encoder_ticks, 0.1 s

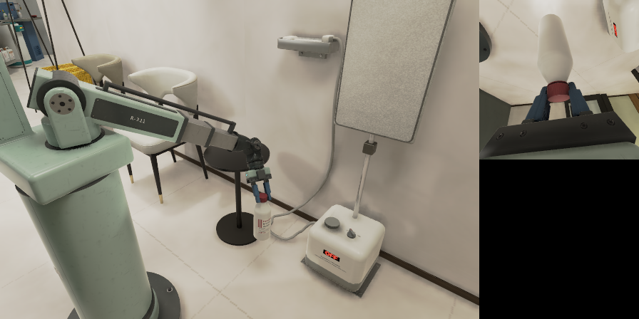R joints 24 62 94 97 -38 -74 115, 530 -358 499, -34 -49 -80, 82 -57 -1, 37. Camera -287 -874 1231, 69 53 -49, 60 -80 -3
2326,2752,94,97,1620,1211,3354,37

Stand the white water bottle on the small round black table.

2324,2793,72,75,1602,1235,3257,0
